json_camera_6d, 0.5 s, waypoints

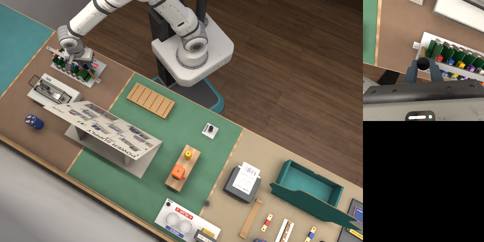R -436 -251 1277, -1 31 95, -100 -9 2, 25. Base. Camera 2080, 0 -31 -95
{"arm": {"position": [-0.436, -0.251, 1.277], "rotation": [-0.093, 0.946, -0.310, -0.996, -0.091, 0.023], "gripper": 0.025}, "base": [0.000, 0.000, 0.000]}

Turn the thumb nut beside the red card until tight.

{"arm": {"position": [-0.438, -0.251, 1.277], "rotation": [-0.973, 0.217, -0.076, -0.230, -0.924, 0.306], "gripper": 0.019}, "base": [0.000, 0.000, 0.000]}
